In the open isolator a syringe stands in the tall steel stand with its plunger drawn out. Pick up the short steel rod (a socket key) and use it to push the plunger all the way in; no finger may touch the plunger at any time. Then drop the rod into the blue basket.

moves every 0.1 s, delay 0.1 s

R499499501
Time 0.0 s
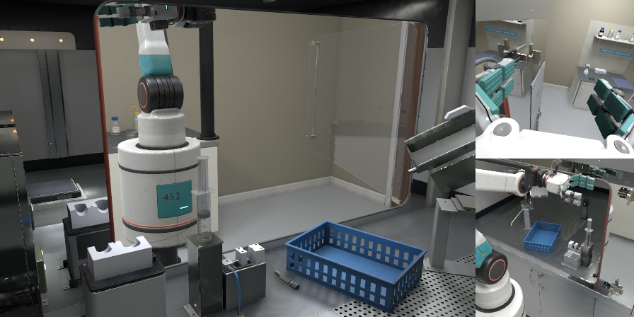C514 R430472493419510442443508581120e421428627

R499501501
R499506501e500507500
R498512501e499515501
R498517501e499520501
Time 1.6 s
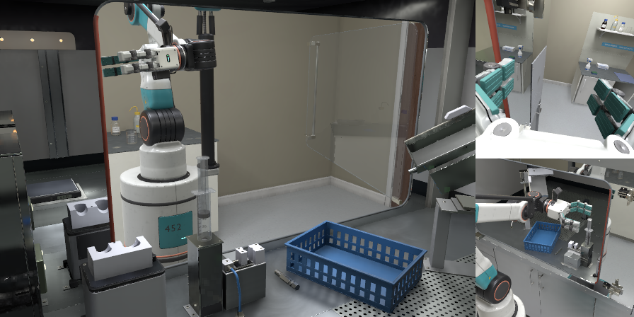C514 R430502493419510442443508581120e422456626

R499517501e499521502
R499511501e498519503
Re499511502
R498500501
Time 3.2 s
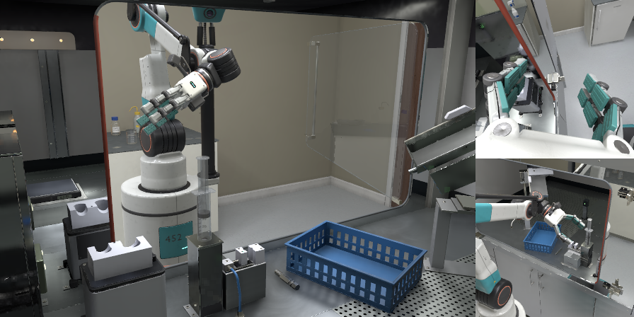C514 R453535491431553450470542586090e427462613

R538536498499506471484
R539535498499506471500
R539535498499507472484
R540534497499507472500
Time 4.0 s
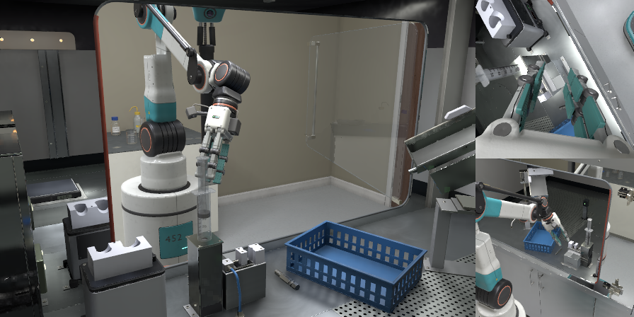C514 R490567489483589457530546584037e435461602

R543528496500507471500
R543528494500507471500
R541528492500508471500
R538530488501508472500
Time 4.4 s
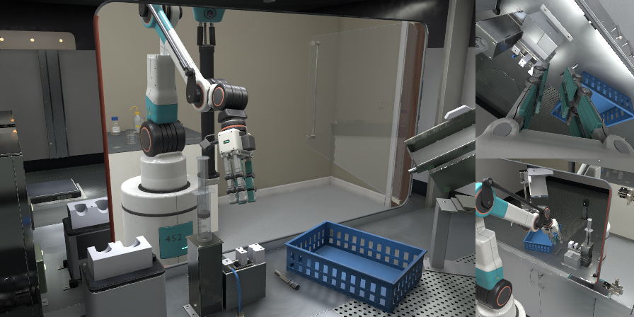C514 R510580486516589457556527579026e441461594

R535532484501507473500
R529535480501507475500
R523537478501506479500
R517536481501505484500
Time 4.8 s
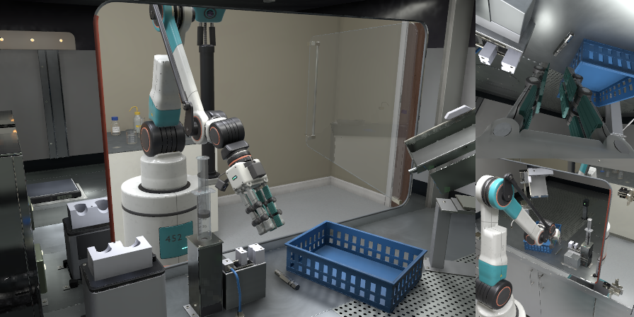C514 R525596479544578455570502571026e454464575

R511534486501503490500
R506526492501501495500
R502517496
R500507499
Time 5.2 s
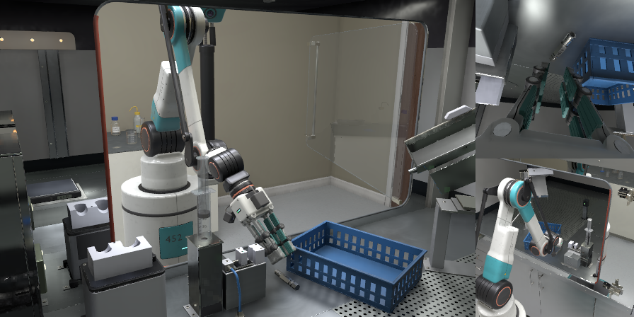C514 R530610473552572454572491569026e465474555

R499501500500500500500
hold
hold
hold
hold
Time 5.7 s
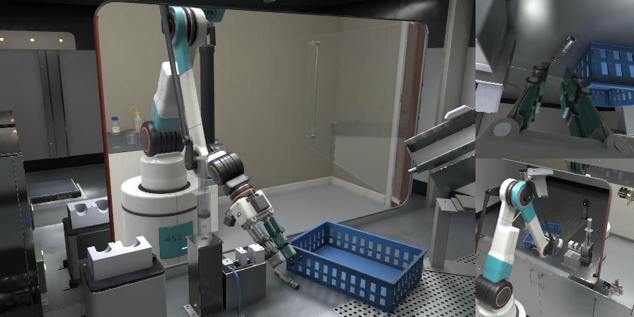C514 R530611473552572454572491569026e466476552

R499497501
R498497501
hold
hold
hold
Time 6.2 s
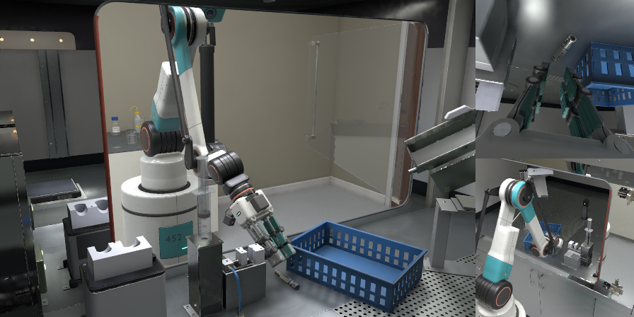C514 R530611473552572454572491569026e466475553

R500499501
R501501501
R501503500
R502504500
R502504501500501500500
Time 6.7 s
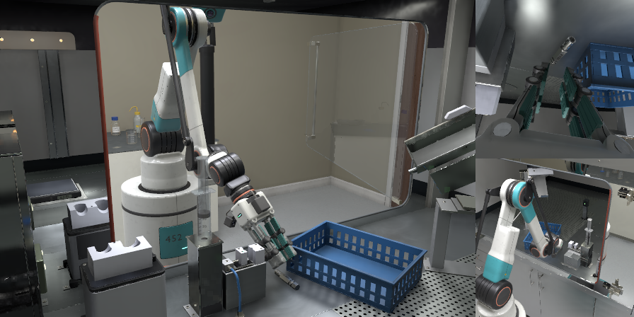C514 R531612473552572454572491569026e467476552

R501503501
R501503501
R501504500
R502504500
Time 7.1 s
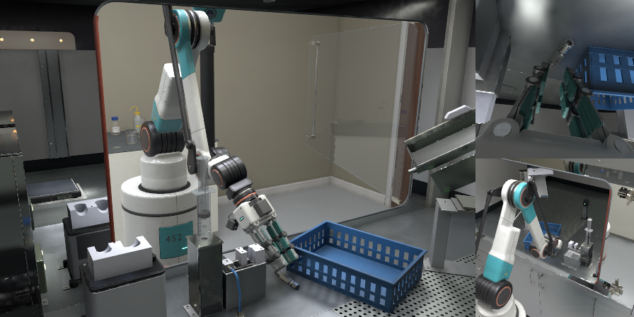C514 R532615473552572453573491568026e469478550

R502503500
R501503500
R501503501
R501504501
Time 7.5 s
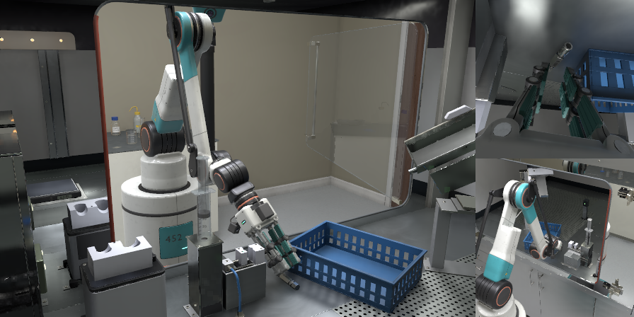C514 R533617473552572453573491568026e470479548

R500504500
R500504500
R499504501
R499504501
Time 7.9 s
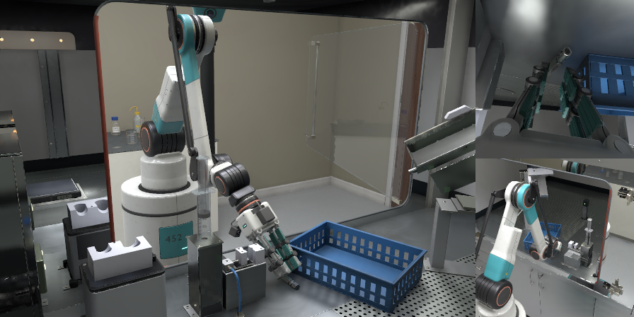C514 R533619473552572453573491568026e472481546

R499504500
R499503500
R499502501
R499502501
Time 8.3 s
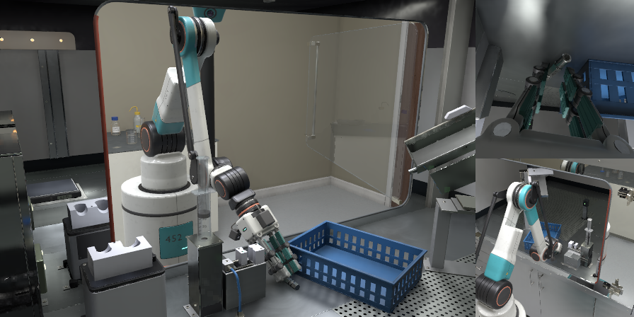C514 R533621473552571453573492568026e473483544

R499498500
hold
R499499501
hold
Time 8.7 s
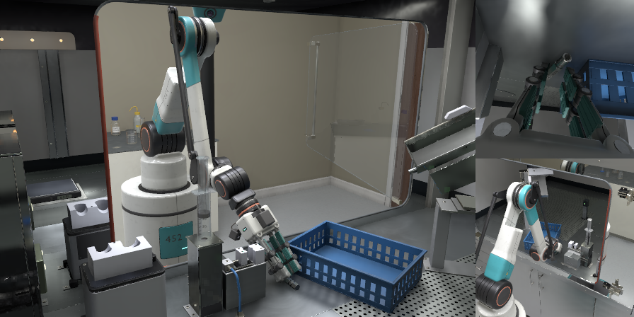C514 R533621473552572453573492568026e473483545

hold
hold
R497499499497500503500
R495499497494500506474
R497499498495500505500
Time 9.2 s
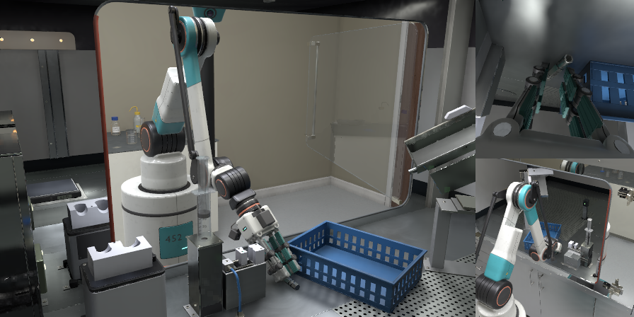C514 R533621472550572451573496568026e473483545

hold
hold
hold
hold
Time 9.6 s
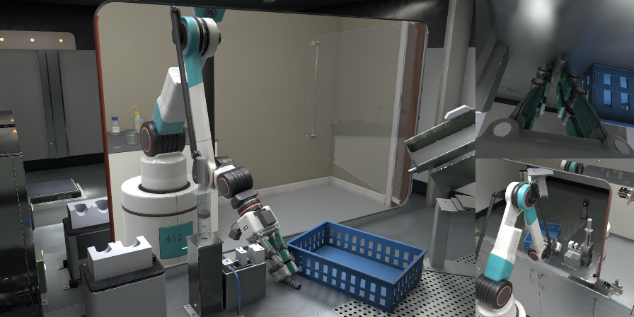C514 R533621472547572449573500568015e474483546

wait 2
R498489501
R498478502499499501500
R496466506497497505500
R494456509494494509500
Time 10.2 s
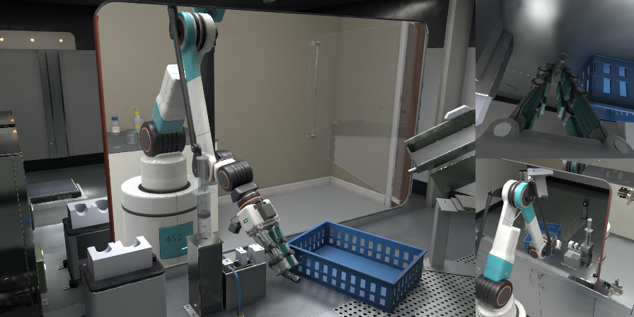C514 R532615472546573449572503569015e472479549

R491452511491489513500
R489453511488485517500
R488456507486484519500
R487459502486483519500
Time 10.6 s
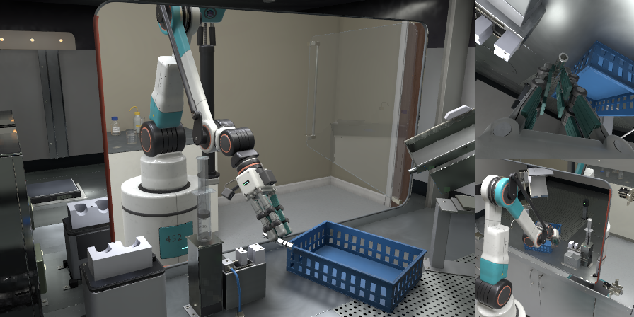C514 R528595477538575447555528579015e460467570

R486461496487482519500
R484462492488481519500
R483463489488481519500
R482464488488481519500
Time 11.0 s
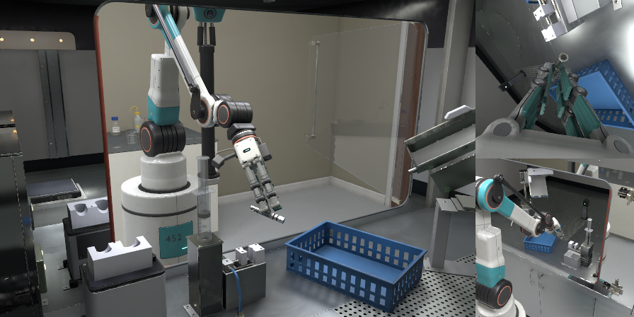C514 R521576474531576442514556581015e446461588

R482465488488481519500
R482465489488481520500
R482465490488482520500
R482464490488482520500
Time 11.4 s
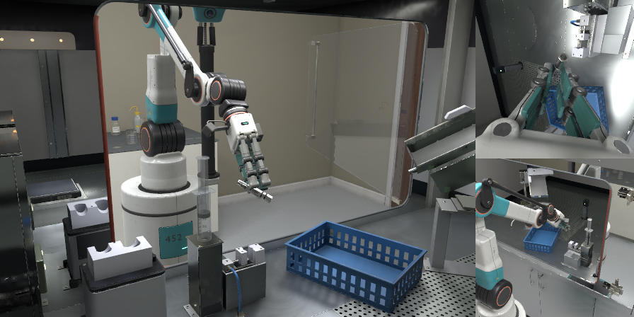C514 R513561469526574438473567569015e440461597

R483464490488482520500
R483464490488482520500
R483464489489482520500
R483465489489483520500
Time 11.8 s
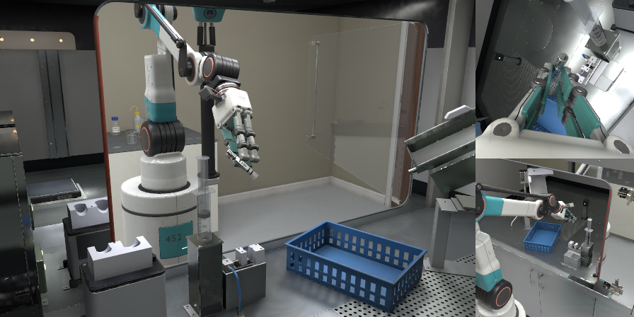C514 R507548466522571433440564548015e436461603

R482467489489483520500
R481469489489482521500
R479474488491483522500
R477479487492484523500
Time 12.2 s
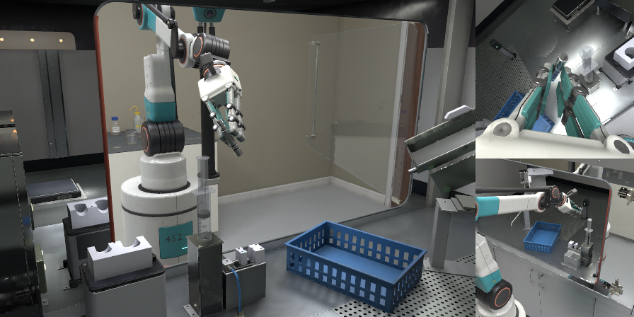C514 R499534460519567428413545519015e433461609

R476485486494485523500
R475491486496486524500
R479496487498489521500
R484500490500492516500
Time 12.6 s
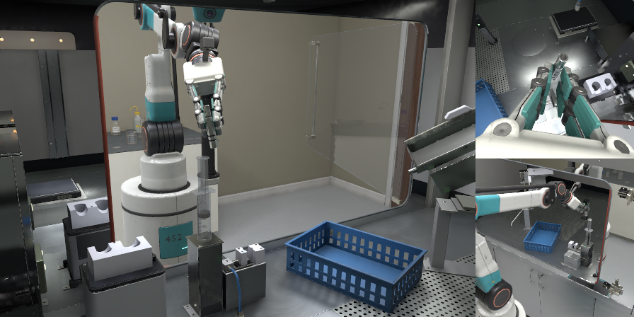C514 R489529454512567427401512495015e434461609

R490500496500496509500
R496499500
hold
hold
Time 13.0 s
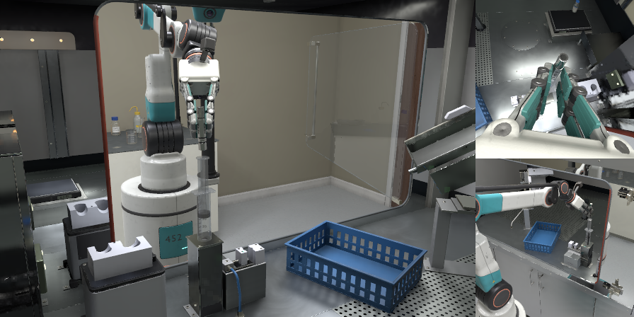C514 R486529452508568427401500490015e435461607

R500504500
R500509500
R500509501
R499508502
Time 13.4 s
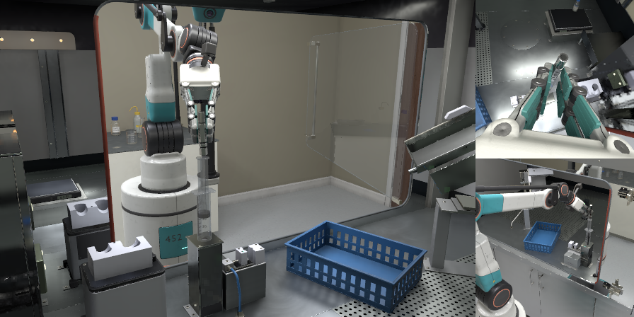C514 R486532452508568427401500490015e435461606

R499507501
R499508501
R499509501
R499509501
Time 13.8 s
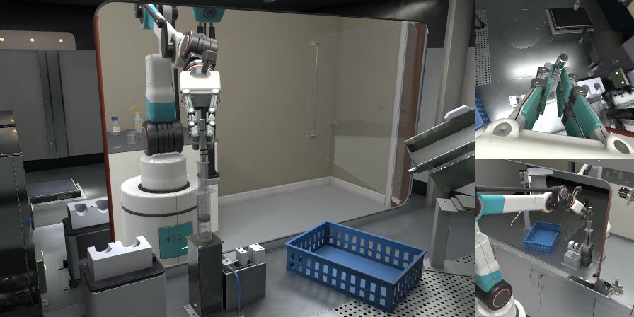C514 R486536452508568427401500490015e436461605

R499509501
R499510501
R499509501
R499509501
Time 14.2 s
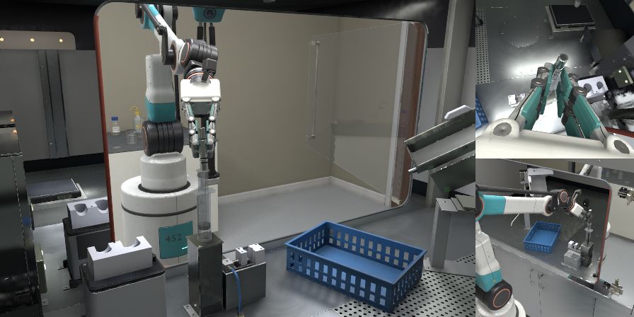C514 R487540452508568427401500490015e436461603

R499509501
R499509501
R499508501
R499507501
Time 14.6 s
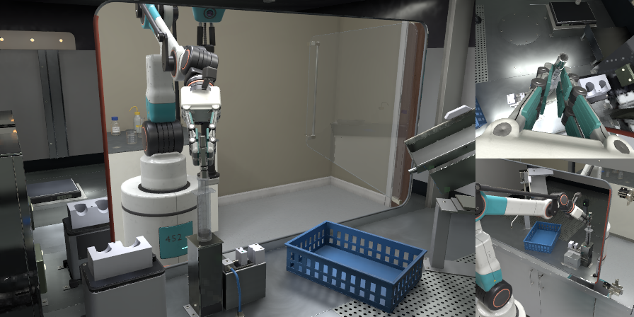C514 R487544452508568427401500490015e437461602

R499505501
R499504501501500500500
hold
hold
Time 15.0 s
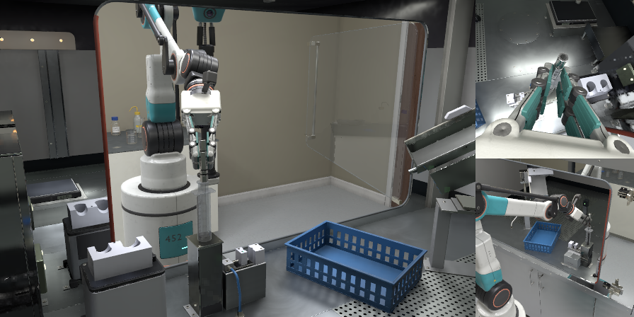C514 R487545452508568427401500489015e437461601

hold
R501494501
R506486503502499499500
R520486509501497497500
R533493515501495495500
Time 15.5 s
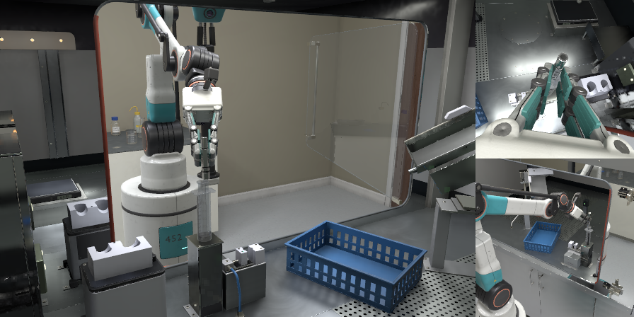C514 R489542453509569428401501488015e437461602

R541506518502494494500
R543518518503493495500
R542527517503494496500
R539531516504494496500
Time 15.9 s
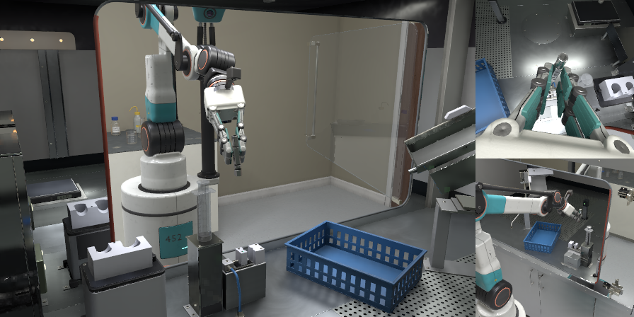C514 R505546459519570431402508481015e437461600

R537533515505494497500
R536534515505495497500
R536534516505495497500
R536533516505495497500
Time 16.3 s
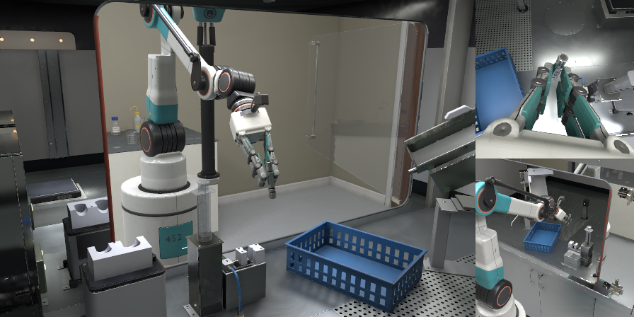C514 R522561465527573437404514474015e444461591

R535533516505495497500
R535534515505495497500
R535535515505495497500
R535534514505494498500
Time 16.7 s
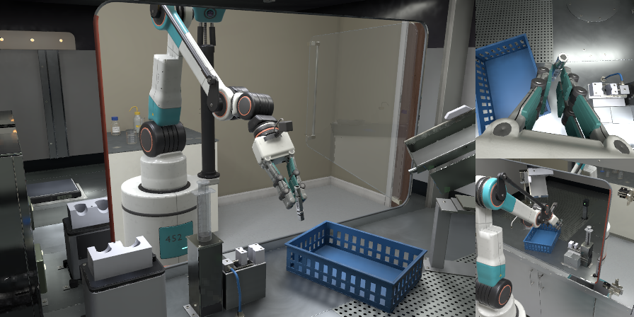C514 R541579473536576445407520468015e457465577

R535534514505494498500
R535534515505495497500
R534534514505496497500
R532535512504496497500
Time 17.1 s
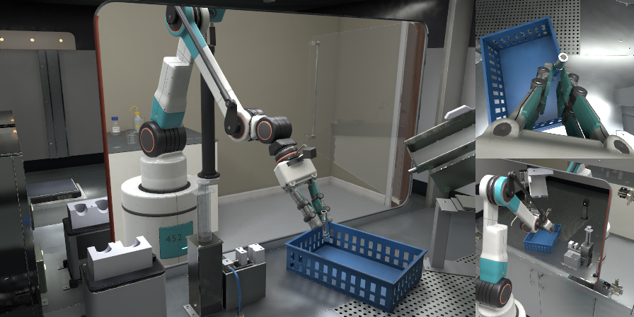C514 R555593478541578453411525463015e468469569

R527535508503496498500
R520532503503497499500
R512524500
R505515498
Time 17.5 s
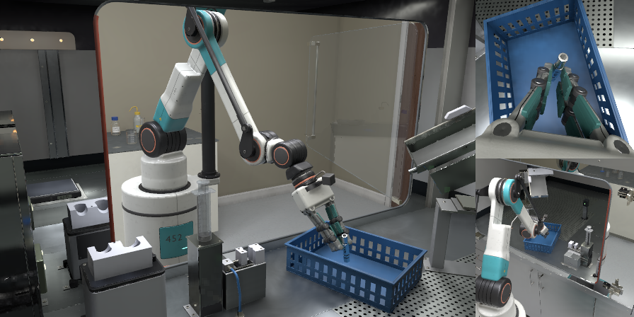C514 R568609482546579459413529460015e481478560

R501506499
R499500500
hold
hold
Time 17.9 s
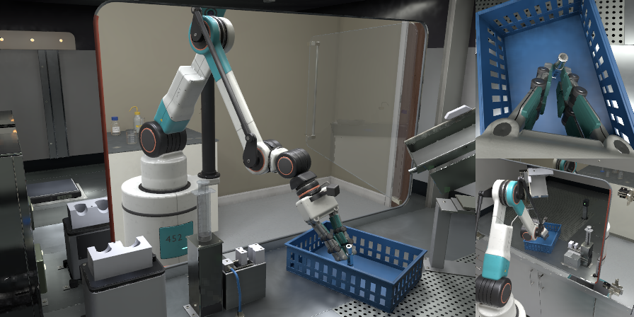C514 R570614481546579459413530460015e484481557

R499499500500500500533
hold
hold
hold
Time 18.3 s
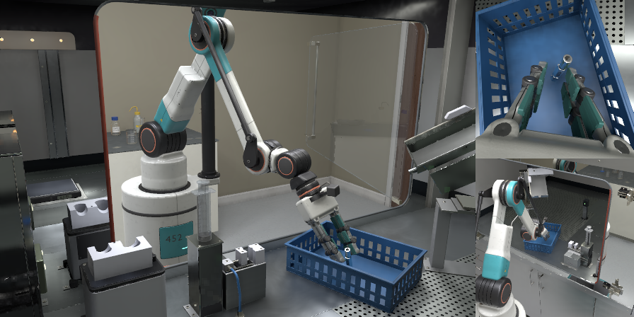C514 R570614481546579459413530460049e485481557

R498497501
R495490503
R492481506500500499504
R487471511
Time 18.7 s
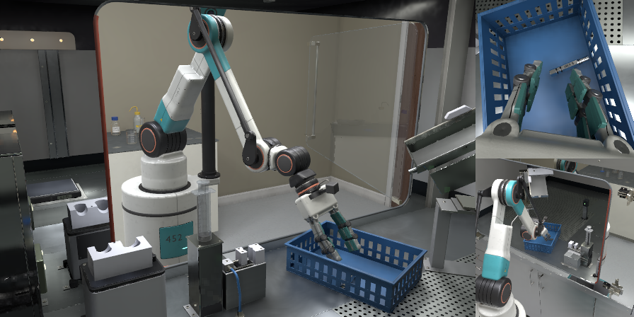C514 R569611482546579460413530460048e483480558

R483463514500500500529
R481458516
R480457516499500500540
R481460516499500500529
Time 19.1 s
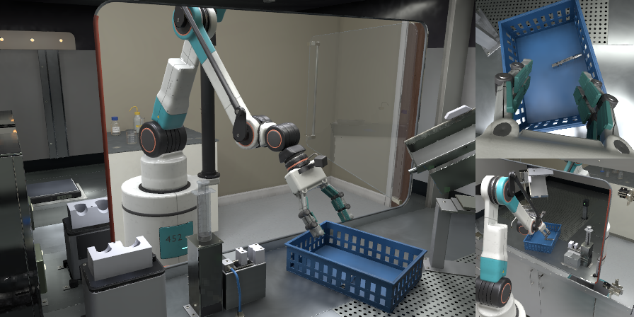C514 R561593489546579459413529460088e467468573

R483465515500500499532
R486474511
R490482507
R495490503
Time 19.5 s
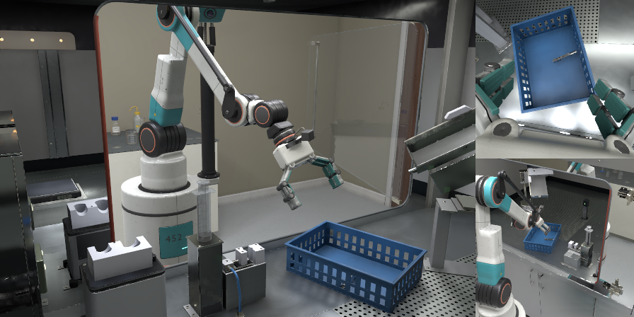C514 R555582494546579460414530460120e458464581

hold
hold
R499499501
hold
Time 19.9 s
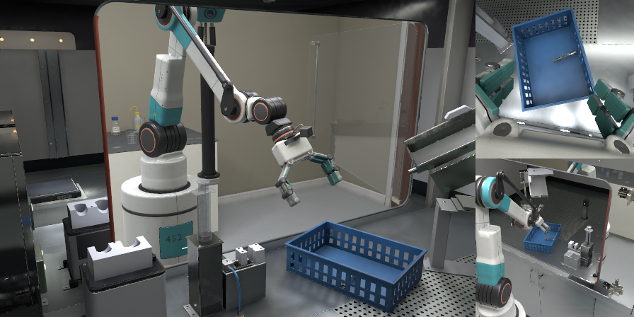C514 R555581494546579459414530460120e456463583

hold
hold
hold
hold
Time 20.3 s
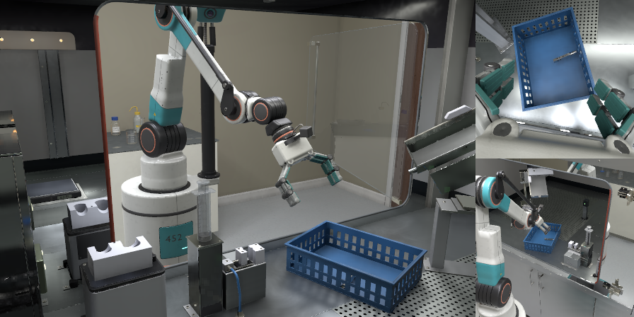C514 R555581494546579459414530460120e456463583

hold
hold
hold
hold
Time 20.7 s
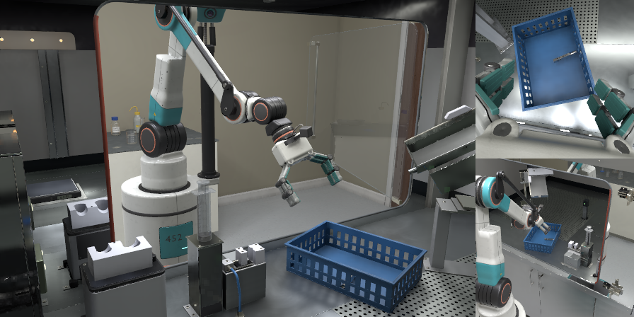C514 R555581494546579459414530460120e456463583

done
